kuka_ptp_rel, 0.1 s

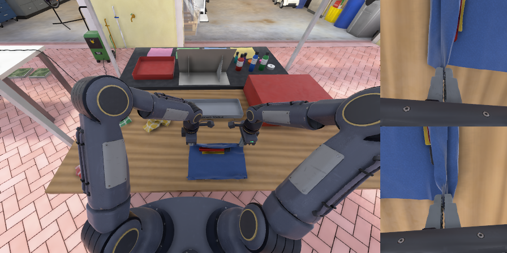R joints 13 27 8 109 -33 47 -73, 428 -267 71, -1 0 -100, 100 0 -1, 3. L joints -27 45 5 98 -27 50 -39, 430 -7 74, 0 -1 -100, -100 0 0, 2. Torso joints 466. Base. Head 0 52. Camera 49 -1 693, 62 0 -78, 0 -100 0

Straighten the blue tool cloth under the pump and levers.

R: PTP_REL {A1 0.04, A2 -0.47, A3 -0.02, A4 0.76, A5 -0.07, A6 -0.28, A7 0.14}
R: GRIP(5.6)
L: PTP_REL {A1 -0.31, A2 -0.44, A3 -0.01, A4 0.93, A5 -0.03, A6 -0.38, A7 0.49}
L: GRIP(4.1)
